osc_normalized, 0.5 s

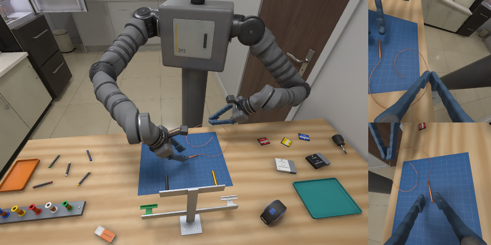R 526 47 900, -38 40 -84, 86 47 -16, 25. L 330 141 916, -12 -72 -69, -97 -8 24, 0. Camera 933 140 1462, -71 -15 -69, -22 98 1

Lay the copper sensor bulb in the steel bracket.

[0.188, -0.085, 0.099, 0.255, -0.164, -0.057, 0.53, 0.125, 0.020, 0.344, 0.004, -0.080, 0.096, 1.00]
